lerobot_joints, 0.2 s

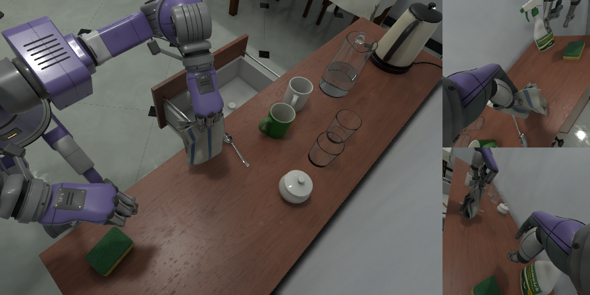R joints 147 27 -87 108 -101 54 -138, 509 99 1033, 17 20 -97, 62 74 26, 21, tips 15 22 124, 15 73 125, 7 43 74, -10 40 66. L joints 7 96 60 109 103 -80 3, 460 356 1035, 2 1 -100, -92 40 -1, 0, tips 14 -37 125, 17 -53 126, 6 -45 63, -10 -43 56. Torso joints 280. Camera 728 101 1545, -32 41 -85, 70 71 8
{"right_j1.pos": 146.6, "right_j2.pos": 26.6, "right_j3.pos": -86.8, "right_j4.pos": 108.2, "right_j5.pos": -100.6, "right_j6.pos": 53.6, "right_j7.pos": -137.5, "right_grip.pos": 22, "right_thumb_x.pos": 14.9, "right_thumb_y.pos": 21.6, "right_thumb_z.pos": 124.2, "right_index_x.pos": 15.1, "right_index_y.pos": 72.6, "right_index_z.pos": 125.2, "right_middle_x.pos": 6.7, "right_middle_y.pos": 43.2, "right_middle_z.pos": 74.2, "right_ring_x.pos": -9.9, "right_ring_y.pos": 40.5, "right_ring_z.pos": 65.7, "left_j1.pos": 6.6, "left_j2.pos": 95.5, "left_j3.pos": 60.4, "left_j4.pos": 109.4, "left_j5.pos": 103.3, "left_j6.pos": -79.8, "left_j7.pos": 3.3, "left_grip.pos": 0, "left_thumb_x.pos": 14.4, "left_thumb_y.pos": -36.9, "left_thumb_z.pos": 125.4, "left_index_x.pos": 17.0, "left_index_y.pos": -53.5, "left_index_z.pos": 126.2, "left_middle_x.pos": 6.4, "left_middle_y.pos": -44.9, "left_middle_z.pos": 62.5, "left_ring_x.pos": -10.4, "left_ring_y.pos": -43.0, "left_ring_z.pos": 55.6, "t1.pos": 280.3}

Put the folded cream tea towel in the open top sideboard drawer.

{"right_j1.pos": 146.6, "right_j2.pos": 26.6, "right_j3.pos": -86.8, "right_j4.pos": 108.2, "right_j5.pos": -100.6, "right_j6.pos": 53.7, "right_j7.pos": -137.5, "right_grip.pos": 22, "right_thumb_x.pos": 14.8, "right_thumb_y.pos": 21.7, "right_thumb_z.pos": 124.2, "right_index_x.pos": 14.9, "right_index_y.pos": 72.4, "right_index_z.pos": 124.8, "right_middle_x.pos": 6.6, "right_middle_y.pos": 44.0, "right_middle_z.pos": 73.6, "right_ring_x.pos": -9.9, "right_ring_y.pos": 40.4, "right_ring_z.pos": 65.8, "left_j1.pos": 7.0, "left_j2.pos": 95.8, "left_j3.pos": 60.2, "left_j4.pos": 109.0, "left_j5.pos": 101.9, "left_j6.pos": -80.9, "left_j7.pos": 6.5, "left_grip.pos": 0, "left_thumb_x.pos": 16.0, "left_thumb_y.pos": -55.7, "left_thumb_z.pos": 118.6, "left_index_x.pos": 19.2, "left_index_y.pos": -36.3, "left_index_z.pos": 119.4, "left_middle_x.pos": 6.4, "left_middle_y.pos": -44.7, "left_middle_z.pos": 63.2, "left_ring_x.pos": -10.3, "left_ring_y.pos": -42.5, "left_ring_z.pos": 56.2, "t1.pos": 280.3}
